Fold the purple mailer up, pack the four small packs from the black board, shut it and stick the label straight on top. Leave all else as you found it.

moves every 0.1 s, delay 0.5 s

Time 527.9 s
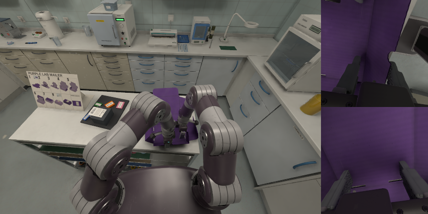C551 R534704355500600499493501600090e536583328 L508694330500600499507499400051e488574306

L500500500500500500460
L500500500500500500460
L500500500501500499463
hold
L500500499500501500500
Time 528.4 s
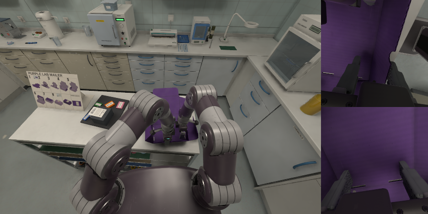C551 R534704355500600499493501600090e536583328 L507692334500600499507499400051e487573307

hold
R500494499
R500476499
R500460499
R499455498
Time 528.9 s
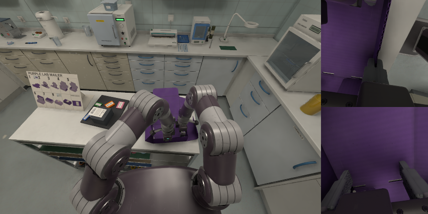C551 R534704355500600499493501600090e536583328 L507692334500600500507500400003e487573307

R499455498
R499454499
R497465505 L493500500
R492483515 L482500502
R488496521 L474500504
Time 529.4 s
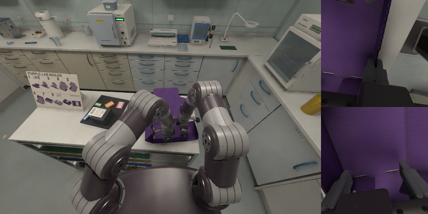C551 R534693354500600500493500600090e537575323 L507692333500600500507500400003e487573306

R487499524500501500500 L472500505499500500500
R487499524 L472500504
R488498522 L472500503500501500500
R488498522500501500500 L478502502
R488499523 L489504501
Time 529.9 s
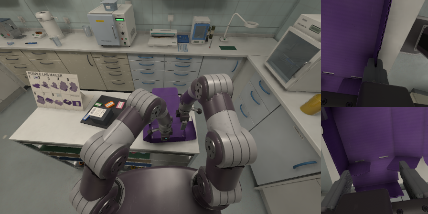C551 R531677360500600500493500600090e536564318 L501692335500600500506500400003e483572309

R491500518 L497506499
hold
hold
R499499500
R499499500
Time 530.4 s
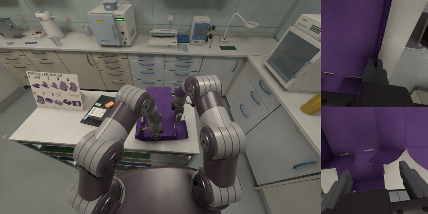C551 R525677373500600500495501600090e533571324 L490692337500600500504500400003e476571311

R500509501
R500526501501501500500
R501530498
R502519492
R502505484
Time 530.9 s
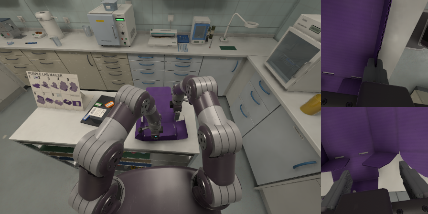C551 R524677376500600500495500600090e532572326 L490692337500600500504500400003e476571311

R501497479
R501496475
R501498474
R501500479
R500501489
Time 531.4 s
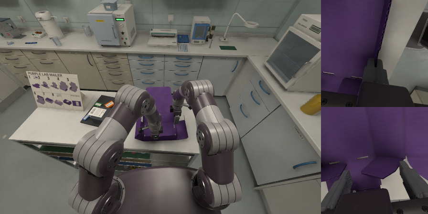C551 R525687374500600501496499600090e532578328 L490692337500600500504500400003e476571311

hold
hold
R499501490496500500500
R499501483494501500500
R499504484495500500500
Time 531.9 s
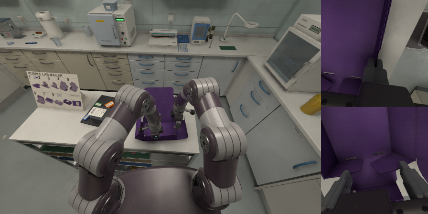C551 R526685363500600502496498600090e532571323 L490692337500600500504500400003e476571312

R499506490
R496507495501500500500
R492506497503500500500
R489506499
R489506500500500500500
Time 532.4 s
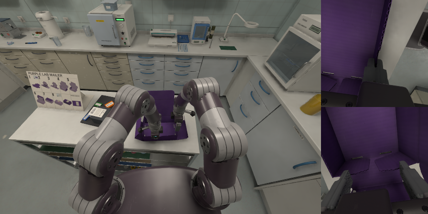C551 R525686359500600497497503600090e532571322 L490692337500600500504500400003e476571312

R492507500
R495507500
hold
hold
R498507501500500501503 L499506498499499500540
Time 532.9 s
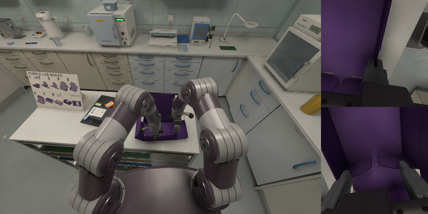C551 R522687358500600501496499600090e530570321 L490692338500600500504500400003e476571312

L499506498499499500540
L500502500500500500528
L500499501
hold
R499507499
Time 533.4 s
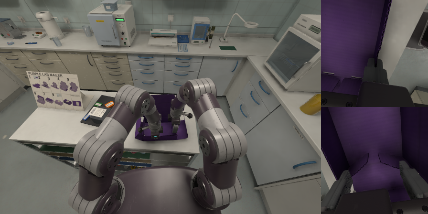C551 R521687358501600500496500600090e529571321 L490692338500600500504500400005e476571312

L500496501500499500500
R499508499 L497475501500496500500
L494455502499491499500
R499509498 L487459504498479498500
L481473506498469498500
L478484507497465498500
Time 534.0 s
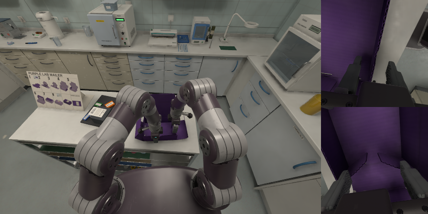C551 R521687358500600501496499600093e529571321 L490693337500600500505500400048e476572312

L478489508497463498500
L479492508497463498500
L479492508497464498500
L478492507497464498500
L477493508498464498500
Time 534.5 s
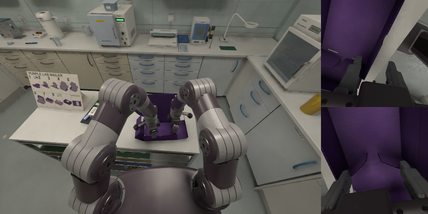C551 R521687358500600501496499600093e529571321 L484676339503600499540498408048e467559307

L473494508498464498500
L467497508498466497500
L457503505498474497500
L448510502499483497500
L444516500499492497500
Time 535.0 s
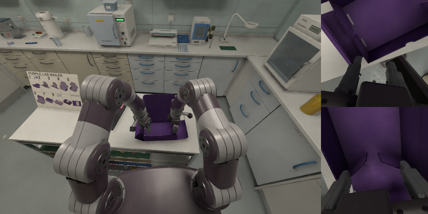C551 R521687358500600501496499600093e529571321 L473672343509600497586491449048e459557307

L447518499500498498500
L467512499
L488504499
L500500499500501501500
hold
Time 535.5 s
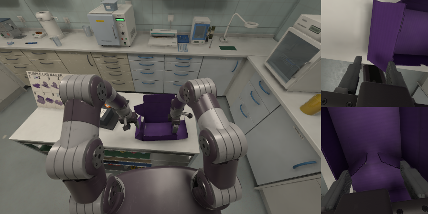C551 R521687358500600501496499600093e529571321 L450673346516599500599484503048e441559309

R500509498 L502503501
R500509497 L506520502500500497500
L511537502500501493500
R500509496 L513543502501501493500
L515539500501500494500
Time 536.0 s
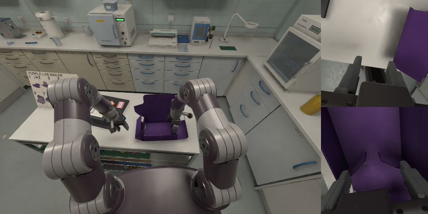C551 R521687358500600501496499600093e529571321 L438677346518598500598482504048e436561310

R500509495 L519519500501500490500
L522498500501500484500
L523487500501500482500
L524486500502500483500
L524488501502500487500
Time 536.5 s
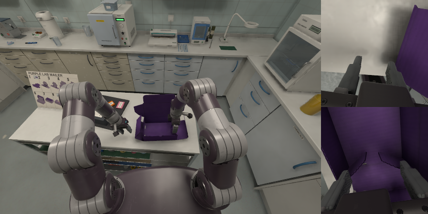C551 R521687357500600501496499600093e529570321 L443693346526597500597474503048e434575318

L523490501501500491500
L522492501500500497500
L523494500500500502500
L524497500500500505500
L522500500500500507500
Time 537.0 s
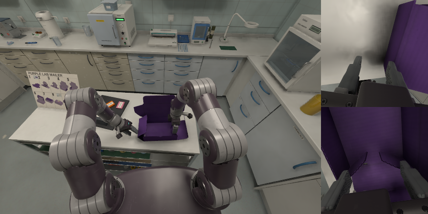C551 R521687357500600500496500600093e529571321 L455691346550586501586450503048e433578317

L514501500500500505500
L506500500
hold
hold
hold
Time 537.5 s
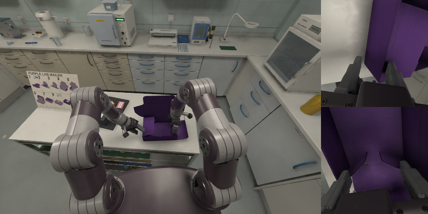C551 R521687357500600500496500600093e529571321 L466688346551586501586449503048e440575317

hold
hold
L501500500
hold
hold
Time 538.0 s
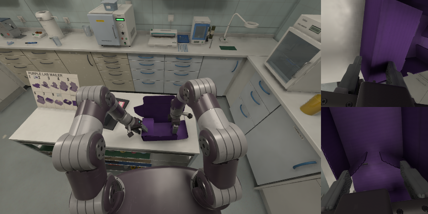C551 R521687357500600500496500600093e529571321 L469689347547588501588453503048e444574317

hold
hold
hold
L507502500499500507500
L513504500499499513500
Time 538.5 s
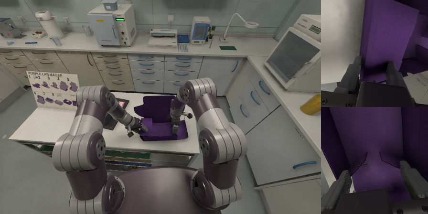C551 R521687357500600500496500600093e529571321 L469689347547588501588453503048e444575317

R501509498 L511503500500499510500
L505501499
hold
hold
hold
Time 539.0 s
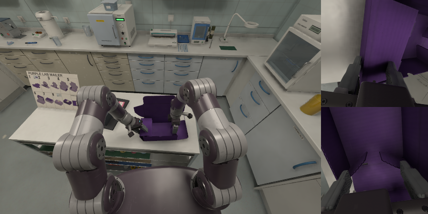C551 R521687357500600500496500600093e530571321 L471689347541591501591459503048e449573317

L502503500499501508500
L503506500499501515500
L503509500500500518500
L501512500500500518500
L499513501500500516500
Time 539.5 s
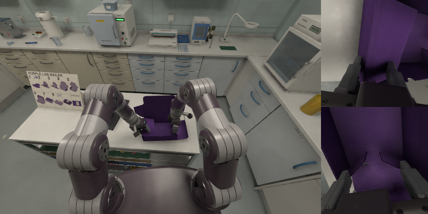C551 R521687357500600500496500600093e530571321 L473690347535594501594465504048e451573317

L497513501500500512500
L495511500500500507500
L494508499
L496503499
L498501499
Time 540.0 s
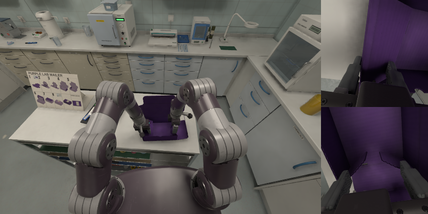C551 R521687357500600500496500600093e529571321 L473694347512599500599488503048e460573320

hold
hold
L500499500500500500460
L499499500500500500460
L499499500500500501469
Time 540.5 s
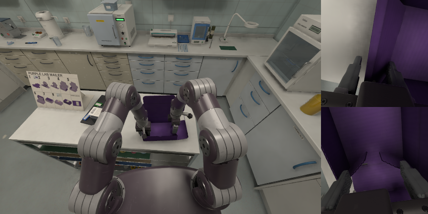C551 R521687357500600500496500600093e529571321 L471699347500600499600500503048e464576322

L498500500
L498500500
R500506497 L498500500
R497493498501500502500
R493479499501500504500
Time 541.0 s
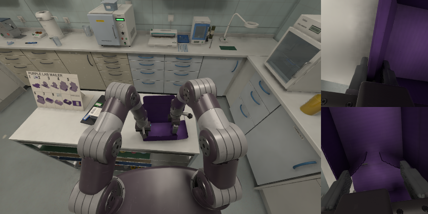C551 R521687357500600500496500600093e529571321 L470699347501600499600499503024e463576322

R485477501501500508500 L498500498
R480486503500500512500 L498500498501500503500
R486494503500500509500
hold
R499499501
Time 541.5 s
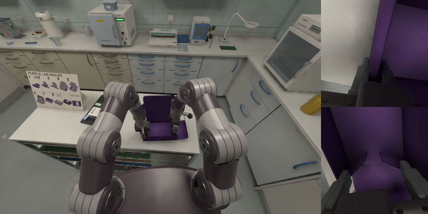C551 R521686356499600500496500600093e529569319 L470698347502600499600498503022e463576322

hold
hold
hold
R500500499
hold
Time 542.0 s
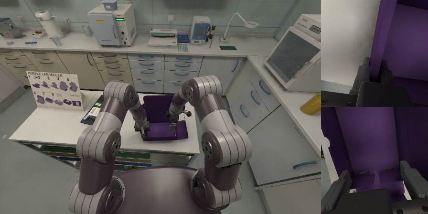C551 R514679357486599500497499600093e531566317 L470698347502600500600498503020e463576322

hold
R501500499
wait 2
R477500504500500506460
R454500509499500512460
R445505508499500518460
R445511504500499522472
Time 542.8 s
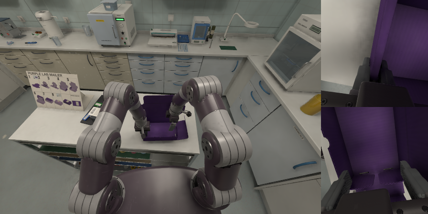C551 R514680358486599500497499600093e531566317 L470698347502600500600498503019e463576322

R448517500500499525500
R452522499500500527500
R462531499500500524500
R473537499500500518500
R482531499501501511500
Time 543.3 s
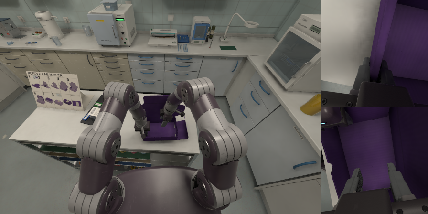C551 R499681360471596499497500600049e527571320 L470698347502600500600498503019e463576322

R487519499
R489509498
R489507497
R489509498
R490510499
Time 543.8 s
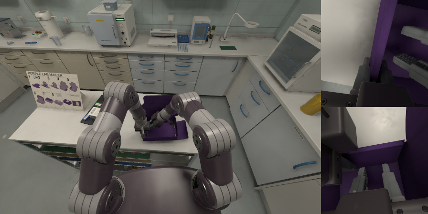C551 R475698360435576497496500600030e524597326 L470698347502600500600498503019e463576322

R491512499
R493511499
hold
hold
L503499500500502500515
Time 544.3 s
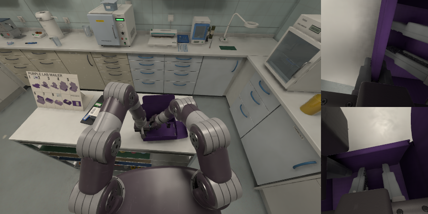C551 R472700361433574498496500600030e522599327 L469699347501600500600499504015e462576322

hold
hold
hold
L498491500
L497475500
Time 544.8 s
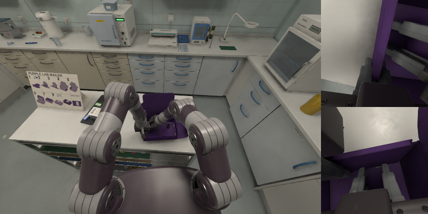C551 R471702361433574498496500600029e522601327 L469699347500600500600500505013e463576323

L497464499
L498463499
L498472499
L498487499
L499497500
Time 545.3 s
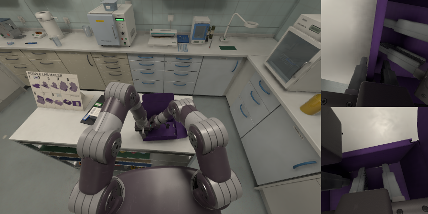C551 R470702361432574498496500600030e521601327 L469696347500600500600500503028e462572320

hold
hold
hold
L498499500
L497499500
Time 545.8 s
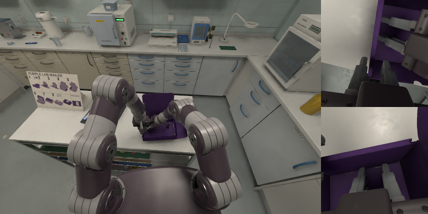C551 R470702361432574498497499600030e521601327 L469682347500600500600500503028e461564315

hold
hold
L498500500
hold
L499500500500500500472
L499499499
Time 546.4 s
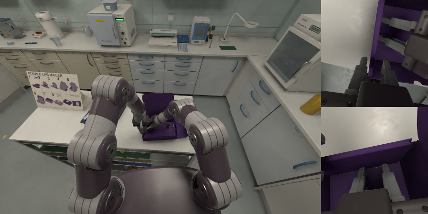C551 R470702361432574498497499600030e521601327 L468682347500600499600500503028e461563315

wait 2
L498501500
L498504500501499499500
L497507499
L497509499
L498509499
L499509499
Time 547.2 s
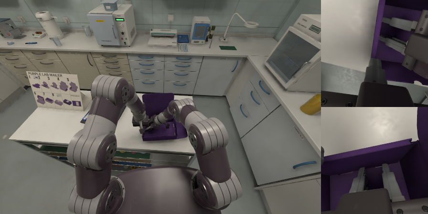C551 R470702361432574498497499600030e521601327 L468682347499600499600501503000e461564315

L499511499
R496508498500500499500
R496508499
hold
hold
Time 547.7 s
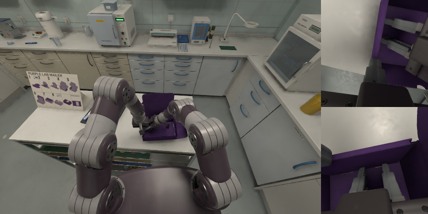C551 R470702361432574498497499600030e521601327 L468685347500600500600500504000e460566316

hold
R498507499 L498513499
R499506499 L498516499
hold
R499501502500500500500 L499501502500500500514
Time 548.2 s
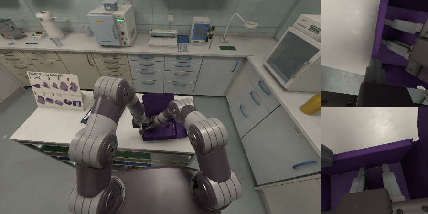C551 R470702362433574498496499600030e521602328 L468686348500600500600500504000e460566317

L499501502500500500505
hold
hold
hold
hold
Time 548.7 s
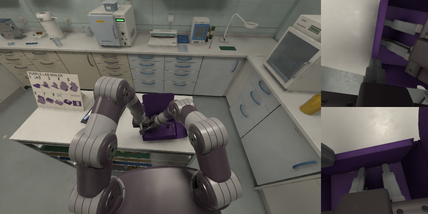C551 R471702362432574498497499600030e521602328 L468686348501600501600499504000e460566318

R512480498500499496518
R526459496500499491500
R537453497501499483500
R544459499500500476500
R550466500498506474500
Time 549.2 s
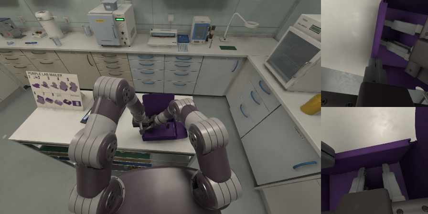C551 R471702361432574498497500600030e522601327 L468686347501600501600499504000e461566316

R553473498497514475500 L499501498
R548481495495524480500
R540486493493531487500 L500500498500502500500
R534490491493535492500 L504492499500511500500
R530492490494536494500 L509484501500520501500
